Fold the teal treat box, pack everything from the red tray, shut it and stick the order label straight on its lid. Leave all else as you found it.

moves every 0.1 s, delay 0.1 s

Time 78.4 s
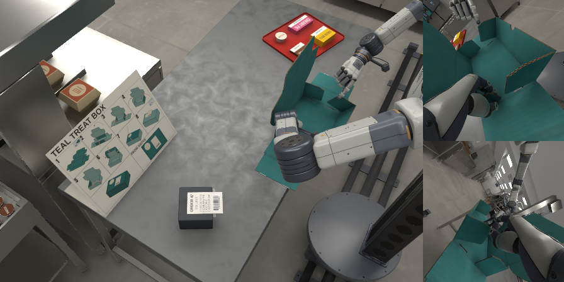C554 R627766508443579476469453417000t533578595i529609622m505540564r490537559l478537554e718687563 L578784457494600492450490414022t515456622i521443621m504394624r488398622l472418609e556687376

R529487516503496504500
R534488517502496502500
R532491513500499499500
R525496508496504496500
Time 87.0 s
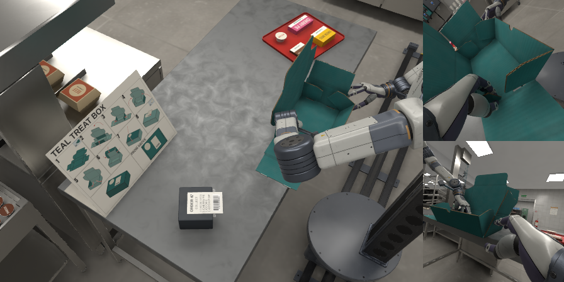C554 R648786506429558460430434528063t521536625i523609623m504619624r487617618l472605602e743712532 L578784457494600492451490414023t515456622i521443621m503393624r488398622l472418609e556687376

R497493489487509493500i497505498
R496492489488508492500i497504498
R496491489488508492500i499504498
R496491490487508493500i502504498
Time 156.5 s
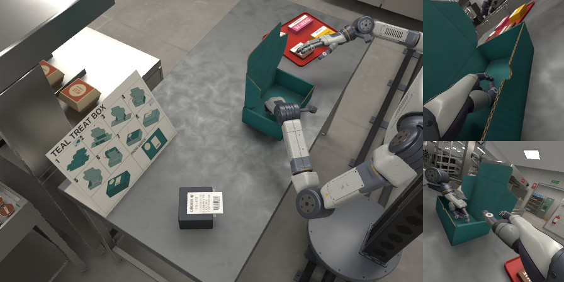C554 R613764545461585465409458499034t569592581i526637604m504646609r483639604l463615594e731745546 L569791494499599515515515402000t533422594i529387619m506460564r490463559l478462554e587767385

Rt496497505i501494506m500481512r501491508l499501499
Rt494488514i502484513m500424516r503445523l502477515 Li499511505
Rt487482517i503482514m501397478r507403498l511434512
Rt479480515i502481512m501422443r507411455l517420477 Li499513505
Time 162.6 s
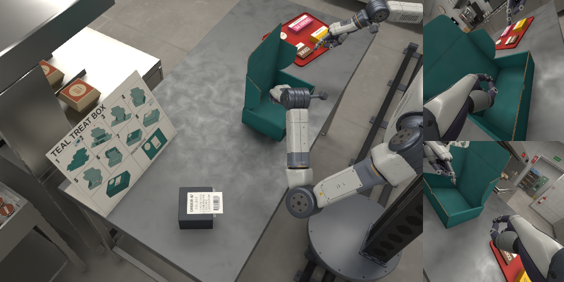C554 R624752551484598492402485514000t533578595i529610622m505540564r490538558l478537554e738718555 L569760480499599511515511402000t533422594i529391622m506460564r490463559l478462554e577759381

L477493447502500495500
L472495442502500495500e511487442
L468495441503499495500e514485445
L465495444502499496500e513482452
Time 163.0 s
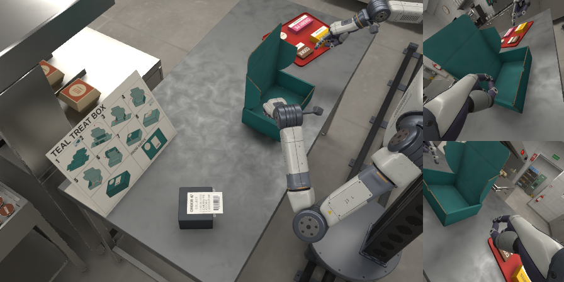C554 R625752552485599493402486515000t533578595i529610622m505540564r490538558l478537554e738718555 L561756458505599514516513402000t533422594i529390621m506460564r490463559l478462554e579754360

L460496449501500497500e509481462
L456496452501500497500e505483473
L453497453501500497500
L452496454501500498500
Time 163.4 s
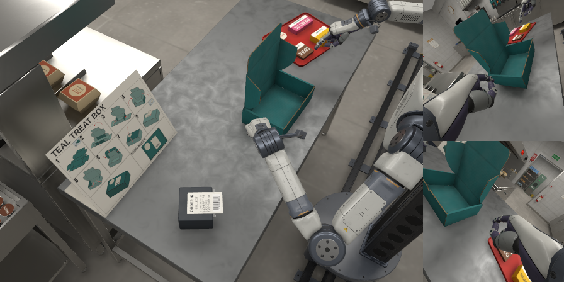C554 R625752552485599493402486515000t533578595i529610622m505540564r490538558l478537554e738718555 L545754435510598517517515403000t533422594i529390621m506460564r490463559l478462554e584746343

L452496454501500498500
L453496455
L458496459500500499500
L464497466500500499500
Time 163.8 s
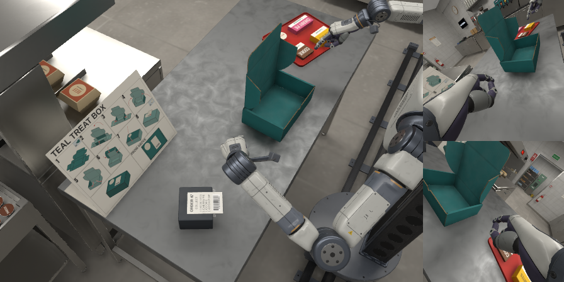C554 R625752552485599493402486515000t533578595i529610622m505540564r490538558l478537554e738718555 L526752415513597519518517403000t533422594i529390621m506460564r490463559l478462554e582740339

L473498474500499499500
L483499484
L493499492
R500500500 L498499498
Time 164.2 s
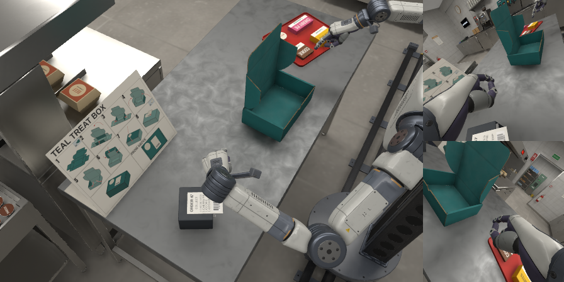C554 R625752552485599493402486515000t533578595i529610622m505540564r490538558l478537554e738718556 L514751404514597520519518403000t533422594i529390621m506460564r490463559l478462554e578737340

hold
hold
hold
hold
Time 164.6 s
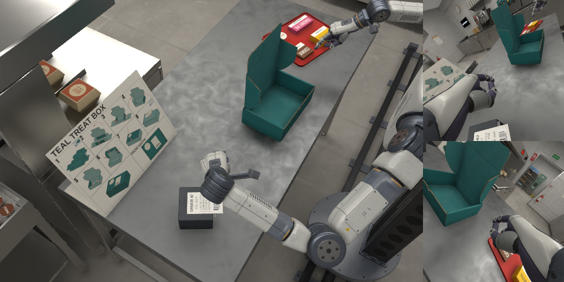C554 R625752552485599493402486515000t533578595i529610622m505540564r490538558l478537554e738718556 L513751403514597520519517403000t533422594i529390621m506460564r490463559l478462554e578736340

R501500499 L501500499
hold
R501500499
hold
L500500500
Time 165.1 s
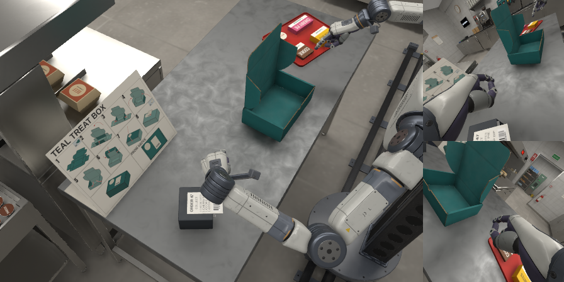C554 R625752551485599493402486515000t533578595i529610622m505540564r490538558l478537554e738719555 L514751403514597520519517403000t533422594i529390621m506460564r490463559l478462554e578736340

hold
Rt500498502
Rt499484516i498499501m500498512r500498504l500500501
Rt494457529i495497502m499510540r499499529l502495512
Rt489432527i494496502m499542556r498526557l500506540
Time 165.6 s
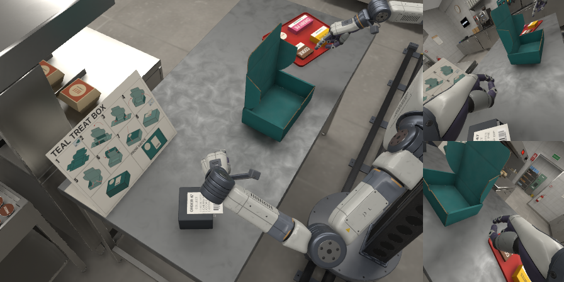C554 R625752551485599493402486515000t533569605i527610622m506538572r490536562l478537555e738719555 L514751403514597520519517403000t533422594i529390621m506460564r490463559l478462554e578736340

Rt486429513i495497502m498565545r497561556l495540552
Rt487450500m499554519r498569530l493566534
Rm500528502l495559506
Rm500510499r500518498l497526495
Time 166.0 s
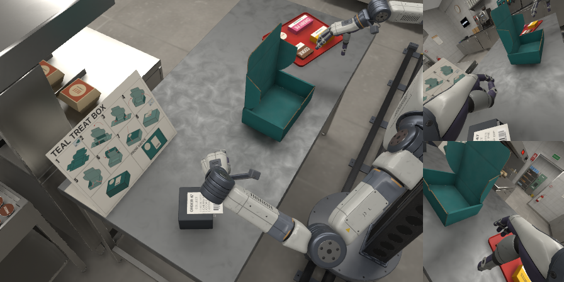C554 R625752551485599493402486515095t517493625i521606624m504600626r487597623l474586610e738719555 L514751403514597520519517403000t533422594i529390621m506460564r490463559l478462554e578736340

Rt499497499l500511495
hold
B500493500
B500480500
